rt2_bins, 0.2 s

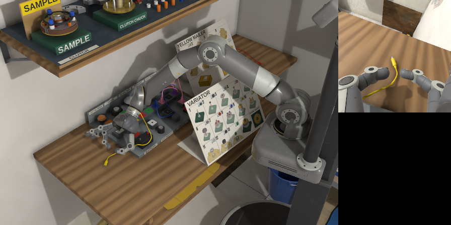R 713 352 909, 9 81 -58, 99 1 17, 21, tips 0 -23 157, 30 125 157, 0 21 160, -30 125 157. Base. Camera -122 1311 2116, 39 -68 -63, -87 -49 -1

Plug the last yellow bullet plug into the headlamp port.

0 129 131 123 131 127 129 219 128 128 128 128 128 128 128 128 128 128 128 128 128 128 128
